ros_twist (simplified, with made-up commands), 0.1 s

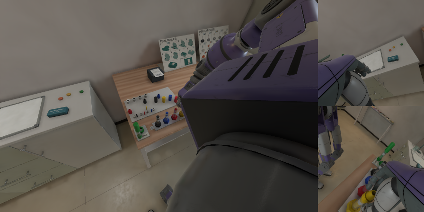R 287 -448 102, 1 0 -100, 17 98 0, 31, tips 15 24 125, 24 69 126, 6 70 125, -10 40 66. L 447 264 445, 0 0 -100, -100 0 0, 96, tips 15 12 123, 21 -106 124, 4 -106 125, -13 -107 122. Base. Head -45 50. Camera 104 -55 577, 45 -45 -77, -71 -71 0

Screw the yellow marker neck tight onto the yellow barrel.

right_twist: {linear: {x: 0.001, y: -0.011, z: -0.003}, angular: {x: 0.00, y: 0.01, z: 1.95}}
right_gripper: {position: 0.031}
right_thumb: {thumb_x: 0.000, thumb_y: 0.000, thumb_z: 0.000}
right_index: {index_x: 0.000, index_y: 0.000, index_z: 0.000}
right_middle: {middle_x: 0.000, middle_y: 0.000, middle_z: 0.000}
right_ring: {ring_x: 0.000, ring_y: 0.000, ring_z: 0.000}
left_twist: {linear: {x: 0.000, y: 0.000, z: 0.000}, angular: {x: 0.00, y: 0.00, z: 0.00}}
left_gripper: {position: 0.096}
left_thumb: {thumb_x: 0.000, thumb_y: 0.000, thumb_z: 0.000}
left_index: {index_x: 0.000, index_y: 0.000, index_z: 0.000}
left_middle: {middle_x: 0.000, middle_y: 0.000, middle_z: 0.000}
left_ring: {ring_x: 0.000, ring_y: 0.000, ring_z: 0.000}
cmd_vel: {linear: {x: 0.000, y: 0.000}, angular: {z: 0.00}}
head: {pan: 0.00, tilt: 0.00}
